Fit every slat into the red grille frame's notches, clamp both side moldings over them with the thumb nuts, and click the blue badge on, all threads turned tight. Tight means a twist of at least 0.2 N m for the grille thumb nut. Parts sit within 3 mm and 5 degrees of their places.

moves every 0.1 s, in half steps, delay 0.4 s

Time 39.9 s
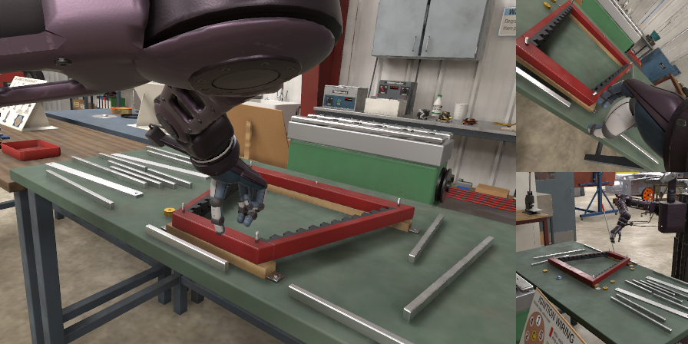C516 R492555375500600500564500577038t513514604i520564605m506564605r492534555l482533550e495490295

hold
Rt504502500i500503500
Rt524514498i501517499m500511502r500499504l500500501
Rt541533488i502535493m499533500r498507529l500500512
Rt541549474i502546482m499550491r495543545l493518534
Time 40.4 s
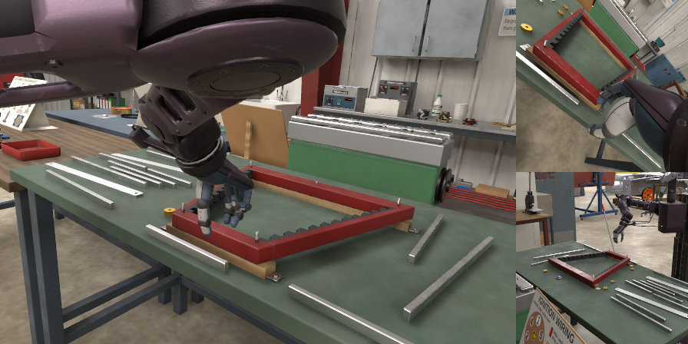C516 R489555374500600500560500580038t513514604i520564605m506564605r492534555l482533550e495490293

Rt519556463i501539478m498551480r493580528l485553532
Rt496546466i500521485m498533481r492581499l484566512
Rt488528479i500508493r499552481l488555490
Rt492511491i500501500m500503497l495525486
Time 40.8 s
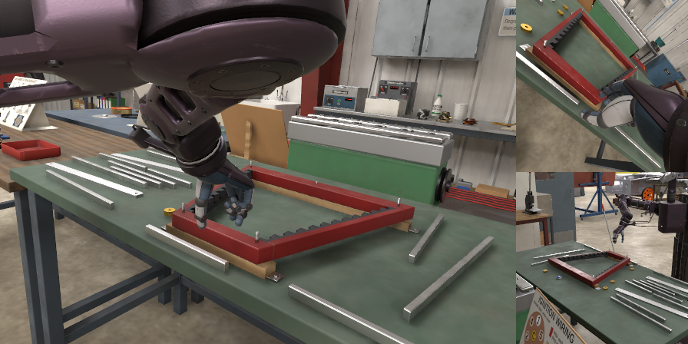C516 R489555374500600500560500580042t544532601i522588603m505585608r492534572l483532557e495490293

Rt496498504i501494506m500484511r502497503l499507494
Rt493490512i502488510m500437516r503455518l503482511
Rt486485515i502480514m501411486r505418499l511445508
Rt481486511i502485510m501426457r506421464l515432481
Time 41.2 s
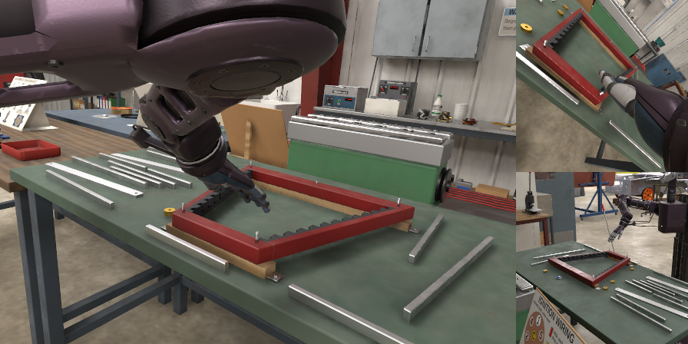C516 R489555374500600500560500580025t551585563i522618584m503627588r484619585l466598577e495490293

Rt485490505i501490506m501464453r507454451l511450462
Rt491493504i500492504r504489465l507481465
Rt497498500r499500486l503499483
Rt499499499m500501495l501501494
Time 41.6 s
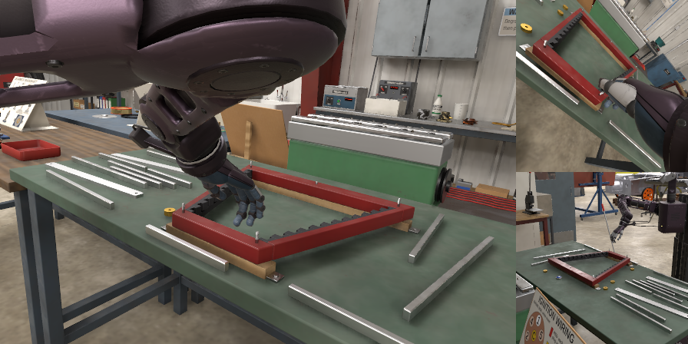C516 R489555374500600500560500580000t540575576i524603596m504550595r485557597l473566588e495490293

R496508502t500499499r499500497
R494524501
R496544499
R497562498
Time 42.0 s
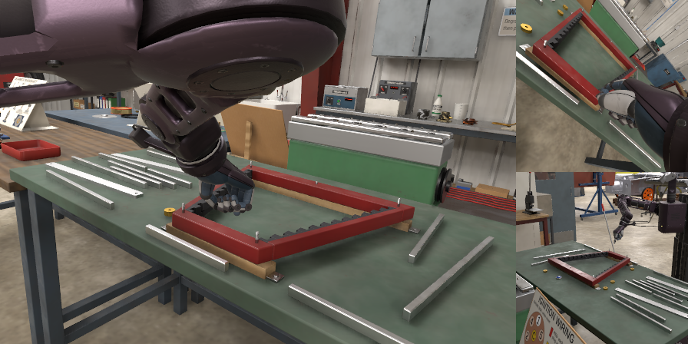C516 R489555374500600500560500580000t528567579i524593602m504533557r492532551l481531548e495490293

R497568498e504544512
R496564499
R496554502
R497544500500500500500
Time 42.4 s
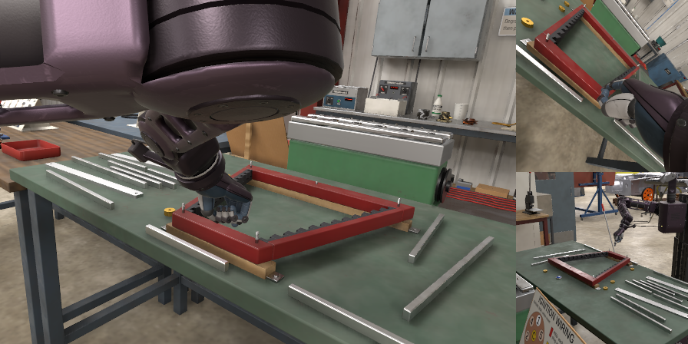C516 R489561374500600500560500580000t528566579i524593602m504534554r491531549l481532546e496494294

R497532500t499500500
R497516500
hold
hold
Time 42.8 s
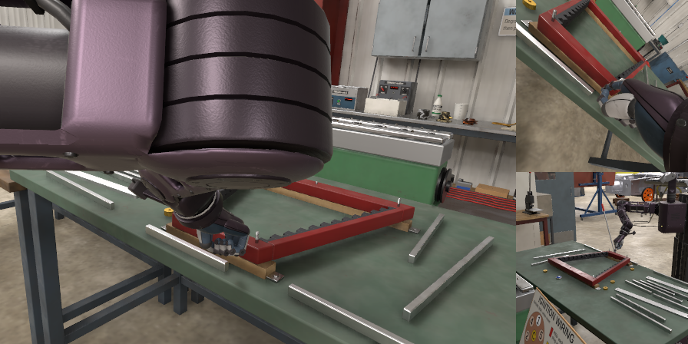C516 R488574373500600500560500580000t528566579i524593602m504534554r491531549l481532546e497502296

hold
R499502502
R499508502
R497512500
R497510500
R499508502
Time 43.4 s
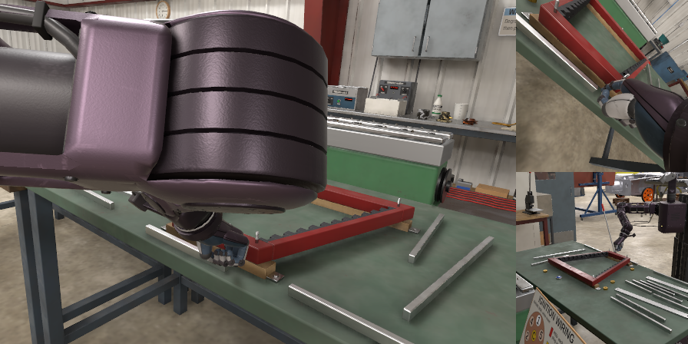C516 R488577373500600500560500580000t527566579i524593602m504534554r491531549l481532546e497506296

R499510502
hold
hold
hold
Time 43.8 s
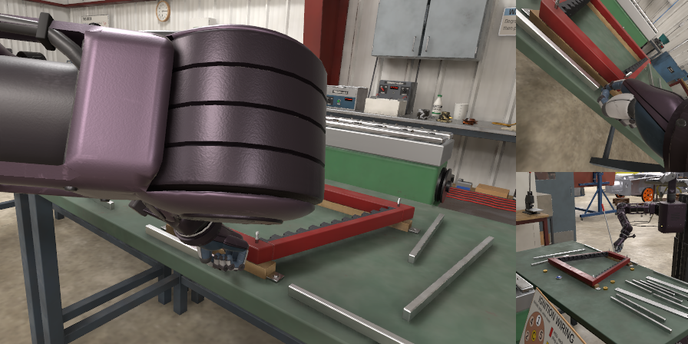C516 R488579373500600500560500580000t527566579i524593602m504534554r491531549l481532546e497508296

R487498508
R480498515
R473500521
R472500522
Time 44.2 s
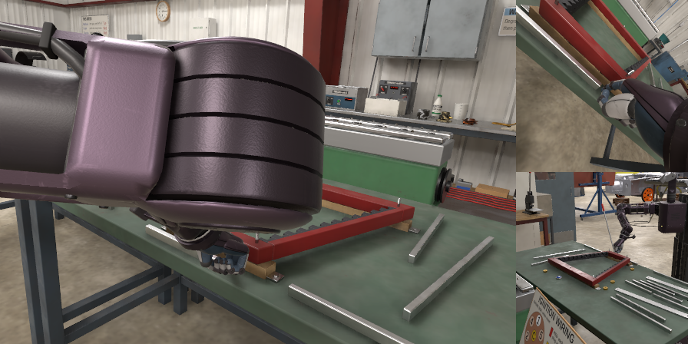C516 R489580373500600500560500580000t527566579i524593602m504534554r491531549l481532546e497509296

R471500521e497500529
R471500521
R471500521
R471498521
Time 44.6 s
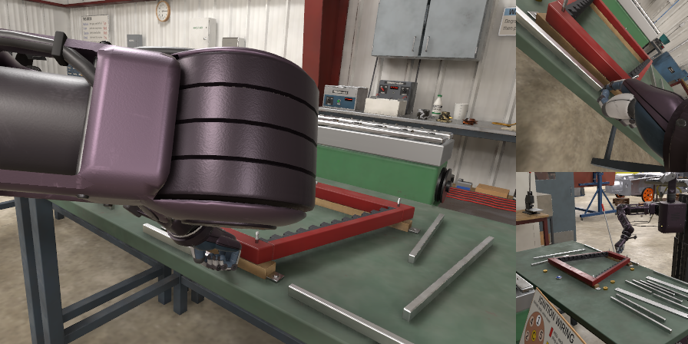C516 R485580376500600500560500580000t527566579i524593602m504534554r491531549l481532546e496510299

R472498519
R471500521
R472500522
R472500522
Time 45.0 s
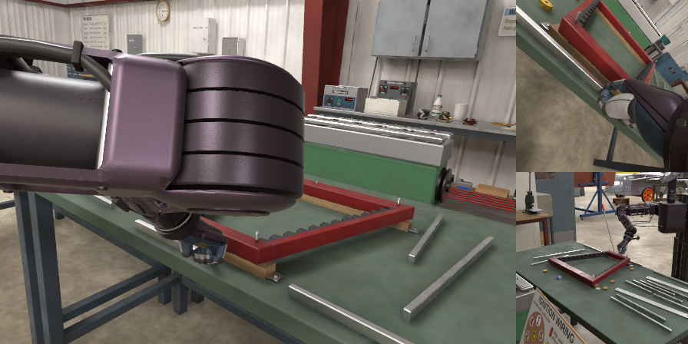C516 R479580380500600500560500580000t527566579i524593602m504534554r491531549l481532546e496510305

R472500519
R472500519
R472498519e489496534
R472500522e489496534
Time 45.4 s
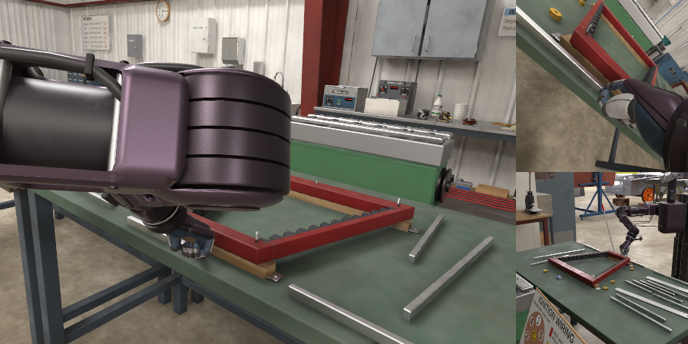C516 R474580384500600500560500580000t527566579i524593602m504534554r491531549l481532546e494512311

R472500522e488502531
R472500519e488506528
R473498518e488508524
R476498517e490506522
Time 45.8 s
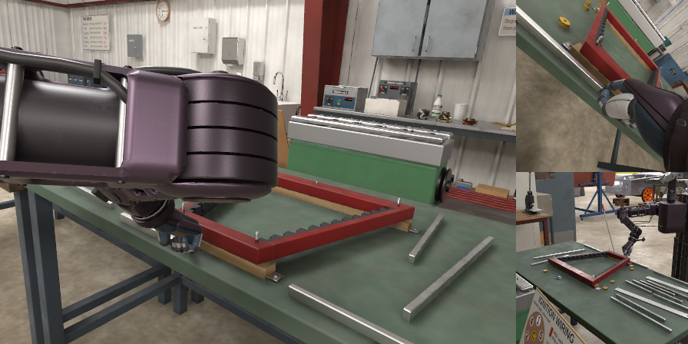C516 R469580388500600500560500580000t527566579i524592602m504534554r491531549l481532546e492513317

R485500511
R494498505
R500486500
R501474498
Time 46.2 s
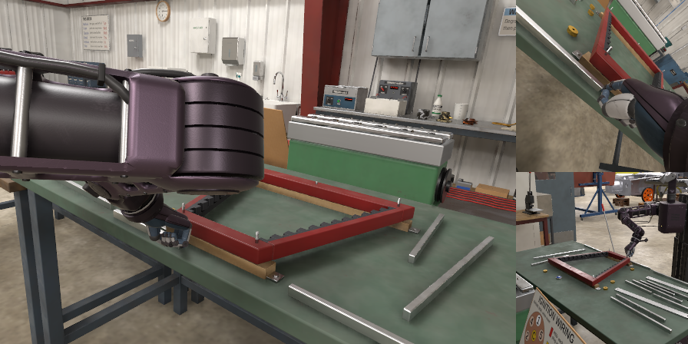C516 R463580392500600500560500580000t527566579i524592602m504534554r491531549l481532546e490513322

R498460499
R498448499e504456498
R497436500
R498428503e496424502
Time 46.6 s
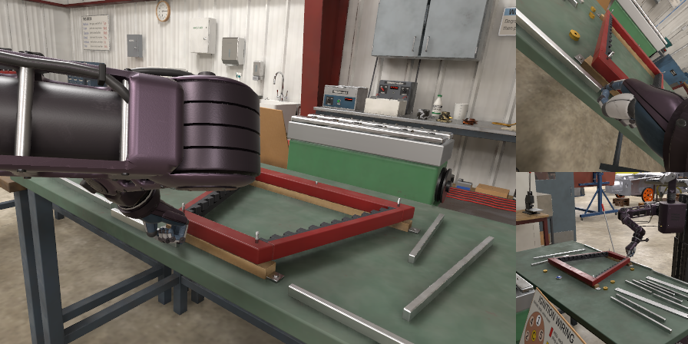C516 R462578393500600500560500580000t527566579i524592602m504534554r491531549l481532546e489513324

R496440502e497434500
R497458500e494456501
R497480500e498484499
hold
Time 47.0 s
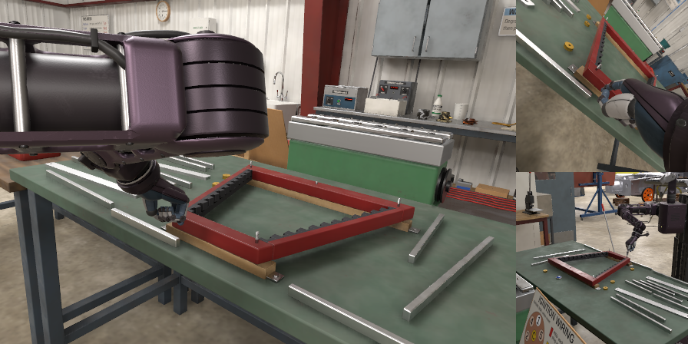C516 R462567393500600500560500580000t527566579i524592602m504534554r491531549l481532546e490506323

hold
hold
hold
Rt500498502
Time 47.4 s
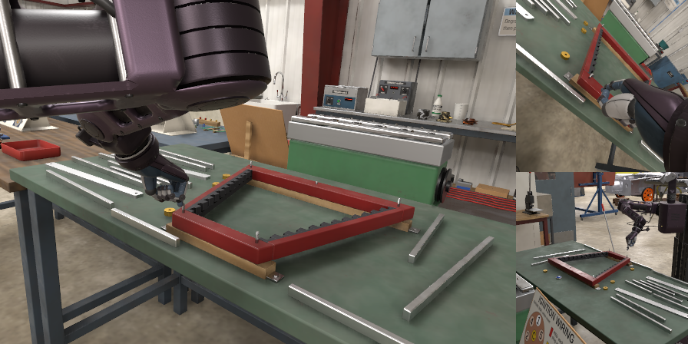C516 R462560393500600500560500580000t527566579i524592602m504534554r491531549l481532546e489496323

Rt499487514i499499501m500499511
Rt495460527i497498502m500507533r500500501
Rt490437524i496497502m500535548r500501503l501500501
Rt487438512m501555540r500502505l501501503
Rt489455499m501550520
Rm500527503l501500502
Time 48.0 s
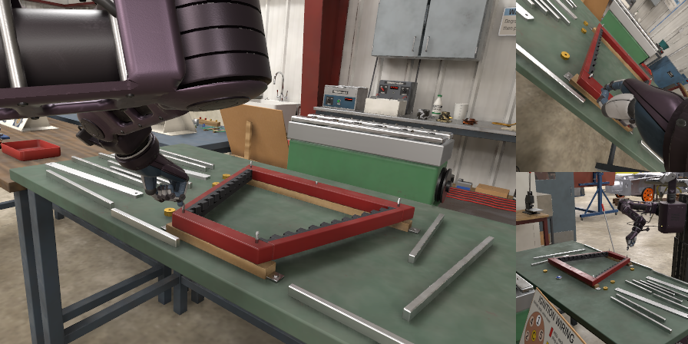C516 R462560393500600500560500580000t527564582i524592602m504533555r491531549l481532546e489496324

Rm500510499l500500501
Rr500500501l500500501
Rt500499500
R500498500m500501500
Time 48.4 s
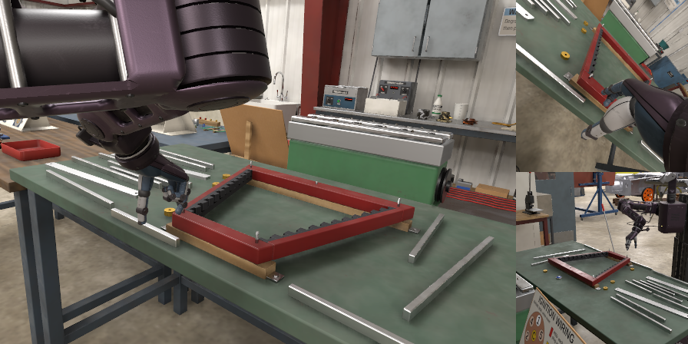C516 R462560393500600500560500580073t515499606i520590604m505579606r492533554l482532548e489496324

R500488500
R497480500
R497476500e496476499
R497478500e494472501
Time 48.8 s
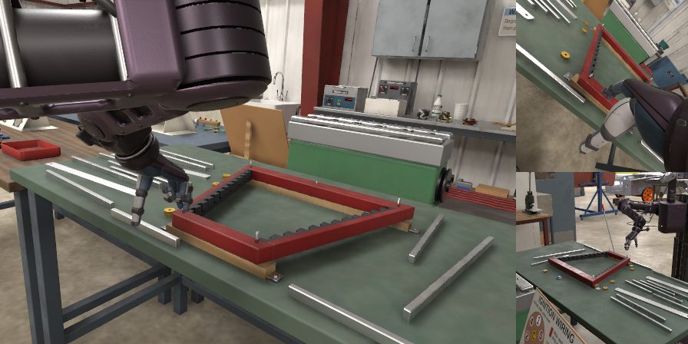C516 R462560393500600500560500580080t513489603i520590604m505589605r492533555l482532550e489496324

R497486500e494476501
Re496490502
hold
hold
